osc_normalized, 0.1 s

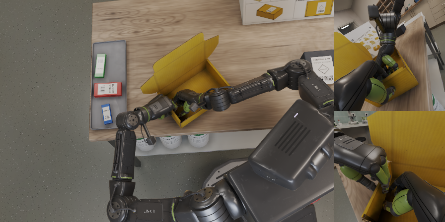R 442 134 884, -5 59 -80, 100 8 -1, 11, tips 13 29 124, 15 64 125, 7 44 75, -10 40 66, -21 39 60. L 439 154 913, 5 -31 -95, -11 94 -31, 0, tips 16 -36 122, 16 -56 124, 7 -46 63, -10 -43 56, -22 -42 51. Base. Camera 9 262 2179, 33 -7 -94, -47 -88 -10

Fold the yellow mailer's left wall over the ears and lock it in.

[-0.002, 0.010, -0.001, 0.000, 0.000, 0.000, 0.73, 0.000, 0.000, 0.000, 0.000, 0.000, 0.000, 0.000, 0.000, 0.000, 0.000, 0.000, 0.000, 0.000, 0.000, 0.000, 0.000, 0.000, 0.000, 0.000, 0.000, 0.000, 1.00, 0.000, 0.000, 0.000, -0.004, -0.006, 0.003, 0.000, 0.000, 0.000, 0.000, 0.000, 0.000, 0.000, 0.000, 0.000, 0.000, 0.000, 0.000]
